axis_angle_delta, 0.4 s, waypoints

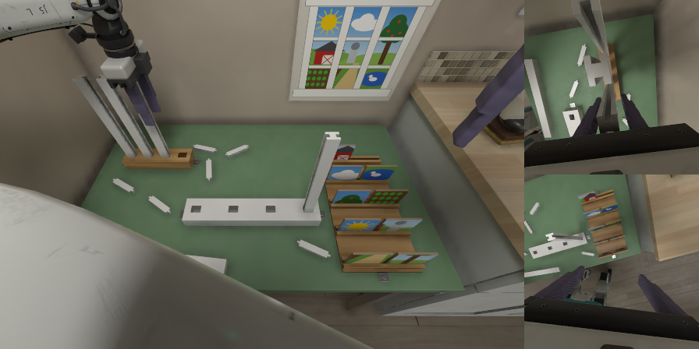R 406 -172 1165, 0 0 -100, 0 -100 0, 128. L 475 510 946, 0 0 -100, 92 40 0, 45. Base. Head 24 53. Camera 138 30 1341, 55 24 -80, 41 -91 0

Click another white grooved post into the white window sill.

right position: 0.0 0.0 0.0
left position: -0.7 1.7 -0.2
base: 0.0 0.0 0.0
